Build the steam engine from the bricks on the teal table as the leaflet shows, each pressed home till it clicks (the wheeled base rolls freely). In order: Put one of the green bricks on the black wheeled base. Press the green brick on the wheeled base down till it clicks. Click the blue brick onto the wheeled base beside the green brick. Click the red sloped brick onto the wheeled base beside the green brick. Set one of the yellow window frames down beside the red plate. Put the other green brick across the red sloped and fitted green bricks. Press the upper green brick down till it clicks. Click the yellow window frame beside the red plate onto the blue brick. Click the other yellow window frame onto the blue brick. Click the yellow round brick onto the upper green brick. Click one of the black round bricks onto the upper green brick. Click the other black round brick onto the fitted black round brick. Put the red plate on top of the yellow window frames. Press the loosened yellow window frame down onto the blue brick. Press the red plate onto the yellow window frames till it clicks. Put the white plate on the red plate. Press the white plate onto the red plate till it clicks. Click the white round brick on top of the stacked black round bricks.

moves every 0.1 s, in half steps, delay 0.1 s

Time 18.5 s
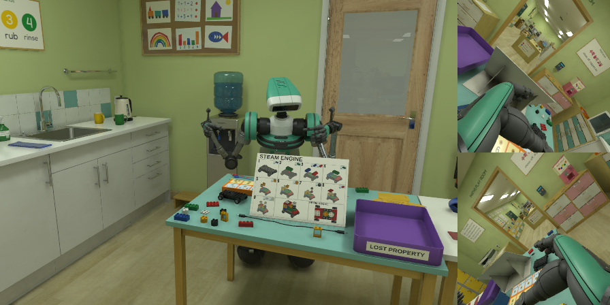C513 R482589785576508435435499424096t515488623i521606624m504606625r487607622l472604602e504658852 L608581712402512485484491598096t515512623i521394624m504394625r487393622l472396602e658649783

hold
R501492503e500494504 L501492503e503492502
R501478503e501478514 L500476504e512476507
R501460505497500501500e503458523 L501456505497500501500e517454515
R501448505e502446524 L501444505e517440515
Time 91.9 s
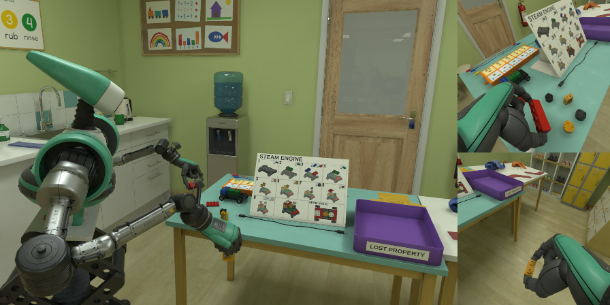C513 R498625482507591542598500482015t515527624i516567625m506545562r490543556l478542551e404595412 L461625628527591467423500437038t514490624i514418625m506455563r490457556l478458550e347608640

B489527483
B488531480
B486535477
B484538474
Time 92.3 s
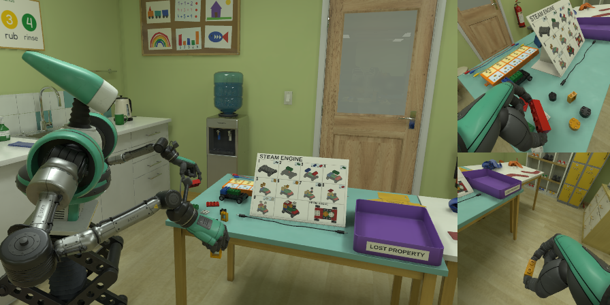C513 R490625485509591541597500477015t515527624i516567625m506545562r490543556l478542551e394595418 L459625633525591466420500440038t514490624i514418625m506455563r490457556l478458550e346608649

B483541472
B483544470
B482547469
B480549467
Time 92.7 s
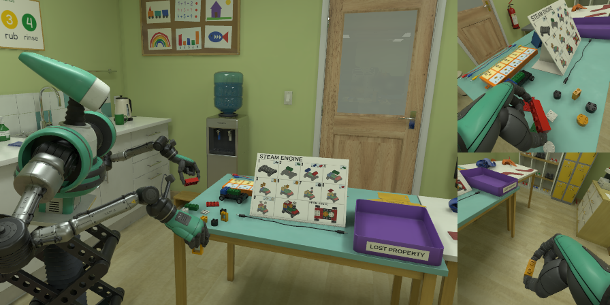C513 R475625490513591541595500470015t515527624i516567625m506545562r490543556l478542551e375595431 L456625640523591464415500447038t514490624i514418625m506455563r490457556l478458550e345608665

B479551466
B479553465
B479554465
B479554464
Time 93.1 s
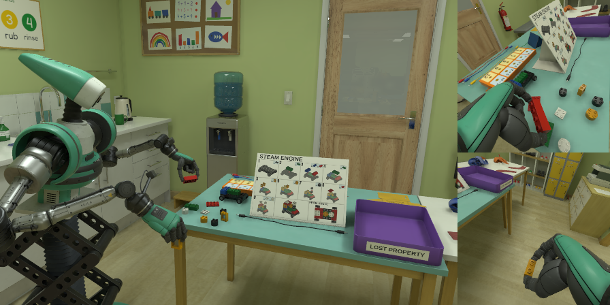C513 R458625499517591539592500460015t515527624i516567625m506545562r490543556l478542551e352595450 L454625650519590462411500455038t514490624i514418625m506455563r490457556l478458550e346608685

B479554464
Lt504457488 B479554464
B479553465
B480551466
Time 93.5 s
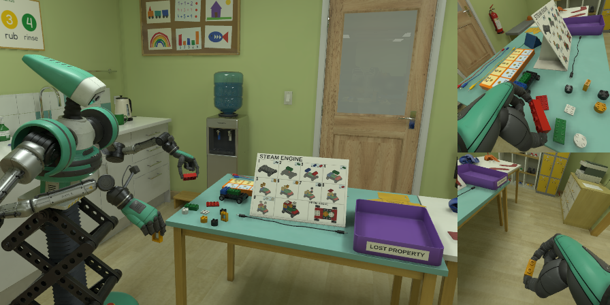C513 R441625510521591537587500451015t515527624i516567625m506545562r490543556l478542551e330595472 L452625660515590460406500465038t514490624i514418625m506455563r490457556l478458550e349608707

B480550467
B481548468
B482546470
B483542472
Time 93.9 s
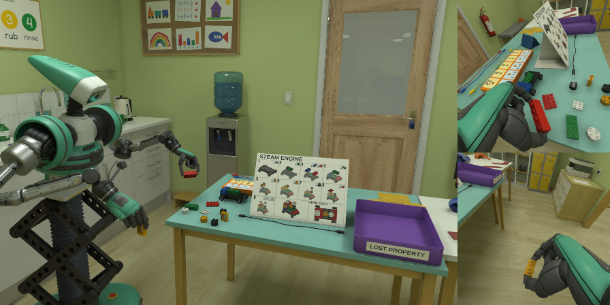C513 R426625521524591535582500443015t515527624i516567625m506545562r490543556l478542551e312595494 L452625670511590459403500474038t514490624i514418625m506455563r490457556l478458550e354608726

B484539474
B485536476
B487533478
B488528481
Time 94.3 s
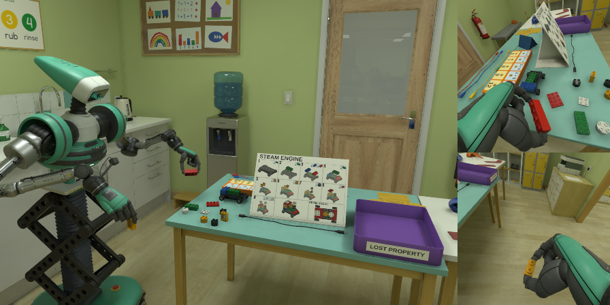C513 R414625533527591533577500436015t515527624i516567625m506545562r490543556l478542551e297595517 L453625679507590458402500482038t514490624i514418625m506455563r490457556l478458550e360608745

B490524484
B492520487
B494515489
B495510493
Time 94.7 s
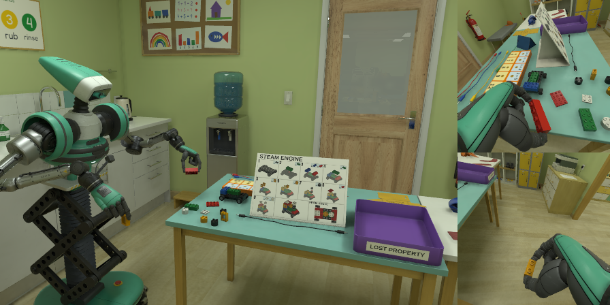C513 R408625539528591531574500433015t515527624i516567625m506545562r490543556l478542551e292595526 L453625683506590458401500486038t514490624i514418625m506455563r490457556l478458550e362608751

B497505496
B499504498
Lt505457488 B501508496
B502516492
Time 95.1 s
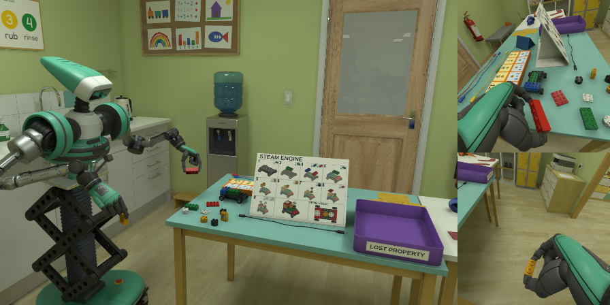C513 R406625540529591531573500432015t515527624i516567625m506545562r490543556l478542551e290595530 L453625684505590458401500488038t514490624i514418625m506455563r490457556l478458550e364608754

B504525486
B504534482
B505542478
B506549474
